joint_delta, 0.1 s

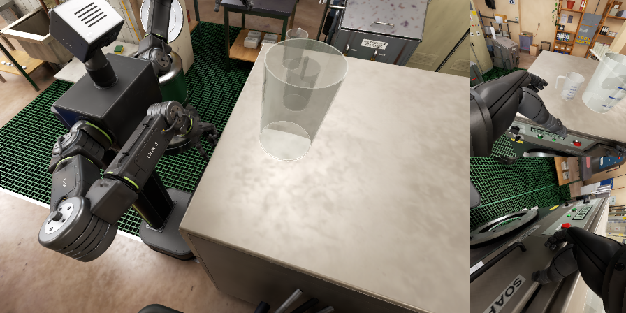R joints 116 43 -90 133 91 -65 -12, 391 -50 1325, 52 -21 -83, -6 96 -28, 57, tips 13 5 105, 20 74 106, 6 75 105, -8 34 55, -18 33 50. L joints 33 119 19 115 124 -66 81, 364 272 1596, 37 -65 -66, -88 -48 -1, 81, tips 13 10 103, 18 -89 104, 3 -89 105, -11 -90 102, -24 -88 86. Torso joints 928. Camera 603 -439 1927, -18 53 -83, 95 31 -1

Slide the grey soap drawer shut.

R503477502509481504531499t500500500i500500500m499499500r500500500l501500500 L500499500500500500500500
